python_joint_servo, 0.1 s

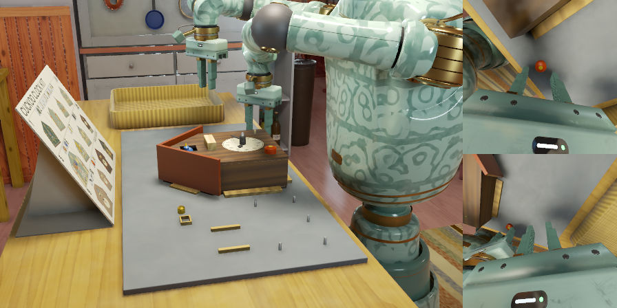R joints 112 57 -93 118 -119 115 -14, 430 -249 174, 0 -1 -100, 60 -80 0, 23. L joints 109 -21 -106 88 125 -84 -5, 307 -169 61, 0 0 -100, 71 -70 0, 44. Torso joints 295. Base. Camera 641 1027 475, -20 -91 -36, -98 21 -1
right.servo_j([1.948, 0.989, -1.616, 2.060, -2.070, 2.011, -0.244])
right.gripper.move(0.023)
left.servo_j([1.909, -0.372, -1.855, 1.531, 2.186, -1.465, -0.080])
left.gripper.move(0.044)
torso.move(0.295)
base.move(0.000, 0.000, 0.000)

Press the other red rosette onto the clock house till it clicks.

right.servo_j([1.948, 0.989, -1.617, 2.059, -2.070, 2.011, -0.244])
left.servo_j([1.884, -0.374, -1.873, 1.522, 2.162, -1.452, -0.088])
